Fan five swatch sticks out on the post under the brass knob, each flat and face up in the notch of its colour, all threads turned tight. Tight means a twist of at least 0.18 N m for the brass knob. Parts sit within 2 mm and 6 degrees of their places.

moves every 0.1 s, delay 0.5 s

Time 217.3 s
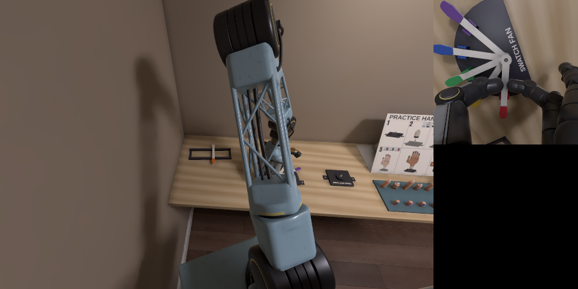C547 R568704396505599491451494413005t500484658i530599674m500512660r470600674e516540360

hold
hold
R500501500t500502499m500497498
Rt500499500m500499500
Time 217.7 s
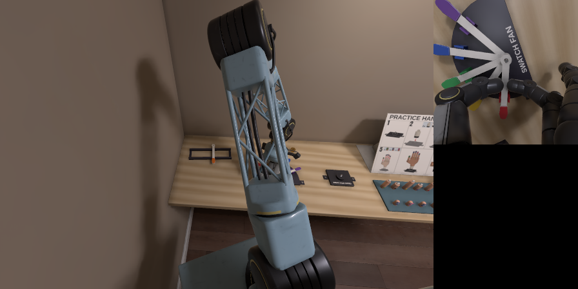C547 R568707396505599491451494413005t500484658i530599674m500512660r470600674e513543362

Rm500501500
hold
Rt500498500m500502500
Rt500498500m500502500
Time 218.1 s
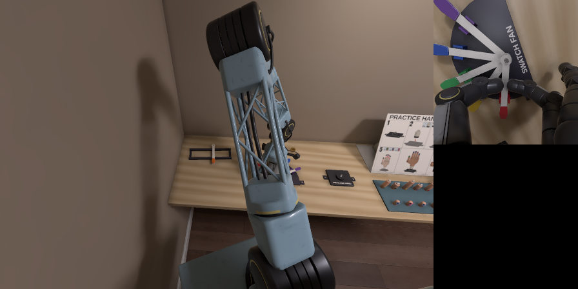C547 R568707396505599491451494413005t500484658i530599674m500512660r470600674e513543362

Rt500496500m500504500
Rt500496500m500503500
R500499500t500496500
R500495500t500497500
R500489500t500500501i500507496m500501500r500507496
R500481500t500502500i500514492r500515491e489492489
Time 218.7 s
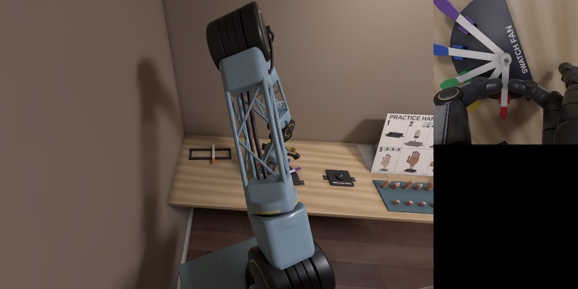C547 R568707397505599491451494413008t500482658i530599674m500514661r470600674e513543363

R500477500i500515491r500518488e483493487
R500480500t500502500i500513492r500515490e485494489
R500486500i500511492r500511492e492495492
Ri500509493e497497496
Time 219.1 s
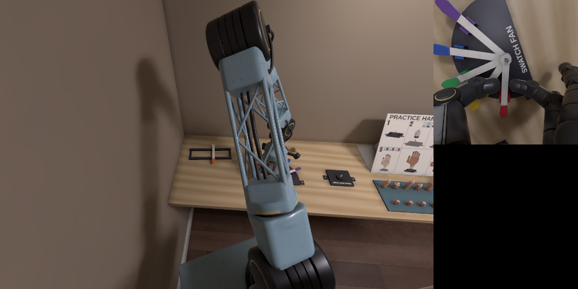C547 R568705396505599491451494413015t500478658i530601673m500516661r470601673e512542361

R500498500i500506495m500500499r500503497
R500500500500500500500r500502498
Ri500502498r500503497
Ri500501499m500500501r500504496
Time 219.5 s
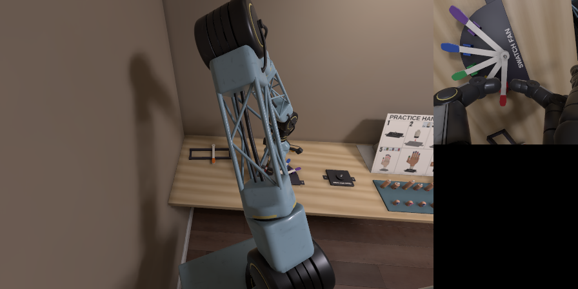C547 R568697397505599491451495413013t500481658i530617663m500517661r470620661e508540357

Rt500492508m500508508
Rt500472519m500531519
Rt500444521m500550519r500504496
Rt500438511m500558510
Rt500451500
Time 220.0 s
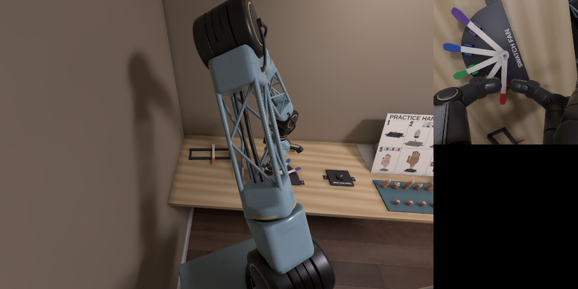C547 R568696397505599491451495413013t500481658i530624657m500517660r470622660e507539356

Rm500526496
Rt500488496m500512497
hold
R500500500500499500500t500500499m500499499r500503497
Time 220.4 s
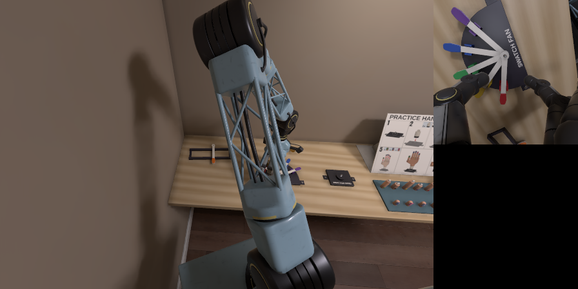C547 R568696397505599491451495413086t500446680i530624657m500555681r470622660e507539356

R501500501500493501500t500504500m500494500
R503499502500486502500t500507500m500491500
R506499503499475503500t500509500m500490500
R507500503499465503500t500510500m500490500
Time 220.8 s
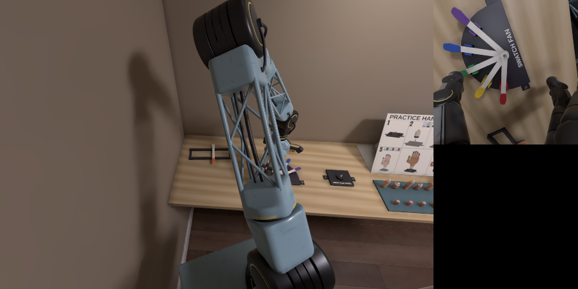C547 R568696397505599491451495413153t500409676i530624657m500590678r470622660e507539356

R508500504499457504500t500509500m500489500
R509500505499452505500t500508500m500489500
R510500506499450505500t500506499m500489500
R510500506499449505500t500506499m500489500
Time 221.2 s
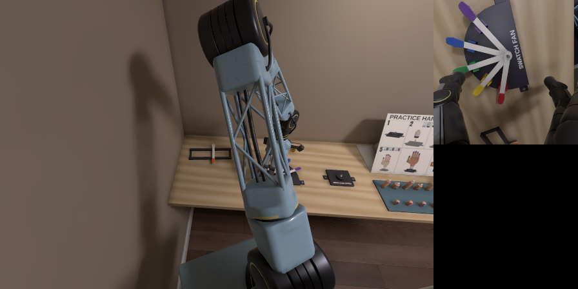C547 R569696397504600491464494407145t500414676i530624657m500582678r470621660e509538356

R510499506499449504500t500507499m500489500
R510499506499449504500t500508500m500488500
R510499506499449504500t500509500m500488500
R510500505500448504500t500509500m500488500
